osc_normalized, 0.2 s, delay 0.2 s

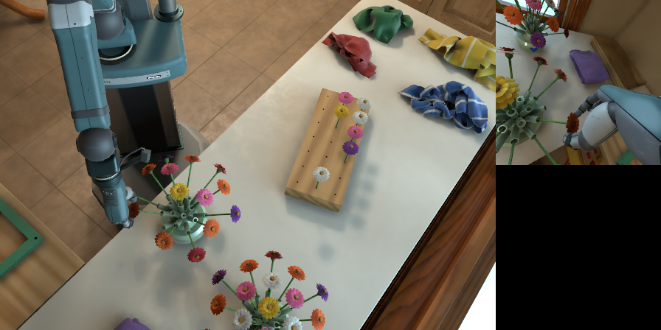R 562 19 172, -27 16 -95, 93 -22 -30, 24, tips 15 19 124, 15 71 125, 6 45 67. Base. Camera 1047 192 1177, -49 11 -87, 18 98 3

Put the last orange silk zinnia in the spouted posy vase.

[-0.001, -0.005, 0.006, 0.000, 0.000, 0.000, 0.33, -0.003, -0.042, 0.000, -0.001, 0.051, 0.001, 0.000, 0.000, 0.007, 0.000, 0.000, 0.000]
